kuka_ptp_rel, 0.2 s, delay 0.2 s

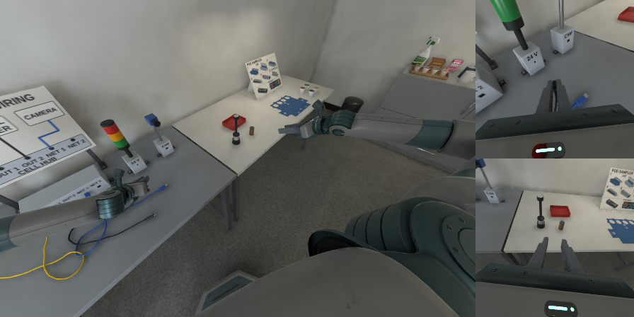R joints 102 95 -118 119 52 -24 -146, 582 -513 217, 80 17 -57, 21 -98 0, 34. L joints 76 41 -113 108 6 -50 -84, 713 163 64, 77 -22 -59, -27 -96 1, 10. Torso joints 755. Base. Head -26 47. Camera 126 -37 679, 61 -30 -73, -44 -90 0

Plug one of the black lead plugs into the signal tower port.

L: PTP_REL {A1 -1.15, A2 -3.53, A3 2.11, A4 -2.83, A5 2.14, A6 -7.10, A7 3.28}
L: GRIP(0.0)
